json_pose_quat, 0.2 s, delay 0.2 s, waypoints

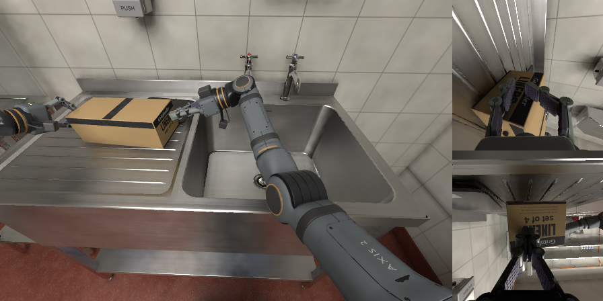R 638 183 376, -4 93 -35, -100 -3 6, 0. L 663 511 365, 88 -34 -34, 33 -9 94, 48. Camera 138 6 702, 72 2 -69, 4 -100 0
{"right": {"position": [0.638, 0.183, 0.376], "rotation": [0.381, -0.578, 0.585, 0.423], "gripper": 0.000}, "left": {"position": [0.663, 0.511, 0.365], "rotation": [0.478, 0.668, 0.474, 0.317], "gripper": 0.048}}

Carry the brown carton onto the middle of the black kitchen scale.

{"right": {"position": [0.637, 0.187, 0.357], "rotation": [0.383, -0.579, 0.582, 0.425]}, "left": {"position": [0.663, 0.507, 0.362], "rotation": [0.484, 0.667, 0.470, 0.317], "gripper": 0.047}}
